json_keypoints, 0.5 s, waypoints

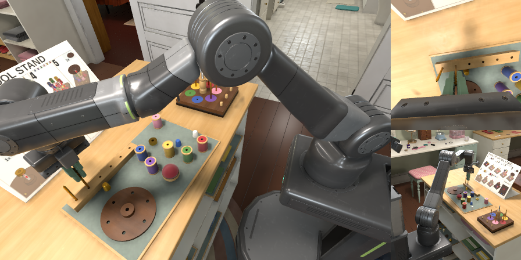R 645 360 95, 0 0 -100, -18 -98 0, 5. Base. Camera 225 498 541, 34 -62 -71, -90 -42 -6
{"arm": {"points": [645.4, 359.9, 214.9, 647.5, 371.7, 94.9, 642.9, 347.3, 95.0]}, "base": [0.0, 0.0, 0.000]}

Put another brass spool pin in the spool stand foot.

{"arm": {"points": [634.7, 284.8, 256.9, 636.2, 294.1, 136.9, 632.5, 274.5, 137.0]}, "base": [-0.1, 0.0, 0.000]}
